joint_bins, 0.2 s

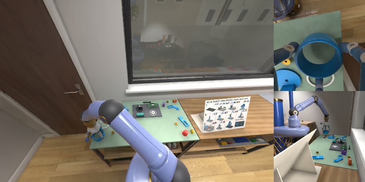R joints -50 52 6 85 -6 44 9, 371 436 868, -1 0 -100, 65 76 0, 87, tips 0 -53 147, 44 25 147, -44 25 147. Torso joints 592. Base. Camera 24 145 1623, 75 -6 -66, -8 -100 0

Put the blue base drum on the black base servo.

129 109 129 129 130 145 131 128 128 128 128 128 128 128 128 128 128 128 128 128 128
